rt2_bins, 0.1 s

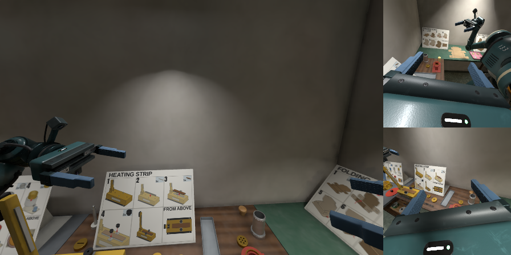R 375 -156 432, 64 73 -23, 76 -63 13, 110. L 326 321 438, 30 -94 -16, -95 -29 -10, 110. Base. Head 19 10. Camera 118 30 583, 93 32 -17, 33 -95 0

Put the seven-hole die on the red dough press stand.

0 128 128 128 128 128 128 0 128 128 128 128 128 128 0 147 121 129 128 128
